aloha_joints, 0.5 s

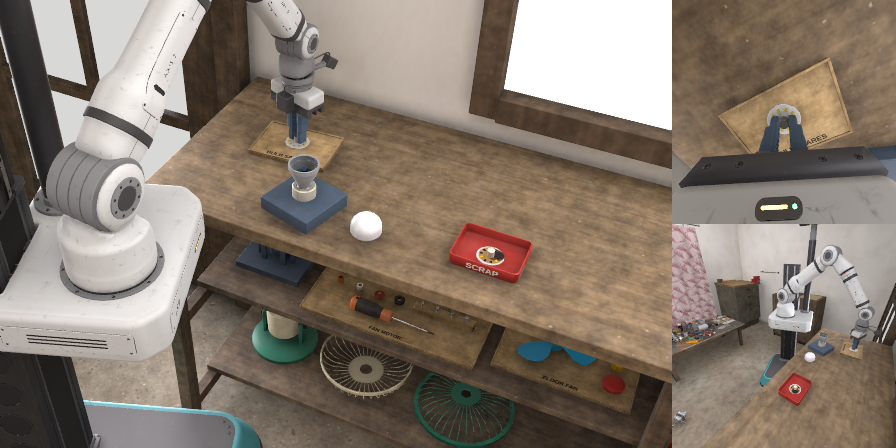R joints -65 45 98 0 38 14, 300 506 28, 0 -1 -100, 78 -63 0, 13. Torso joints 474. Base. Camera 486 -969 1051, -5 76 -65, 100 8 2
[-1.129, 0.778, 1.712, -0.002, 0.659, 0.240, 0.12, 0.474, 0.000, 0.000, 0.000]

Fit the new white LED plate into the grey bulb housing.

[-1.126, 0.721, 1.746, -0.006, 0.665, 0.240, 0.07, 0.474, 0.000, 0.000, 0.000]
